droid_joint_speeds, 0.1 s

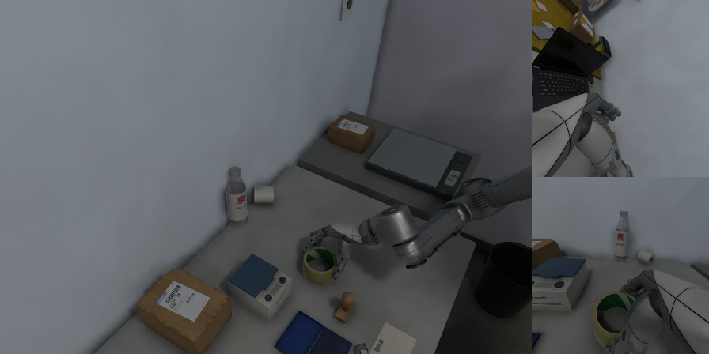R joints -9 37 -18 124 -8 -76 105, 506 -398 37, 44 23 -87, 46 -89 0, 83, tips 11 4 134, 25 103 136, 7 103 135, -11 97 132. L joints 39 30 -11 109 -129 57 -70, 665 25 404, 25 -97 2, -89 -22 40, 104, tips 9 10 133, 25 -112 135, 7 -113 135, -11 -113 131. Torso joints 688. Camera 752 195 877, -12 -75 -65, -99 16 -1

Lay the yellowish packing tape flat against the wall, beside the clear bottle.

[0.00, 0.00, 0.00, 0.00, 0.00, 0.00, 0.00, 0.36, 0.000, 0.000, 0.000, 0.000, 0.000, 0.000, 0.000, -0.012, 0.001, 0.000, 0.000, 0.000, 0.00, 0.00, 0.00, 0.00, 0.00, 0.00, 0.00, 0.00, 0.000, 0.000, 0.000, 0.000, 0.000, 0.000, 0.000, 0.000, 0.000, 0.000, 0.000, 0.000, 0.000]
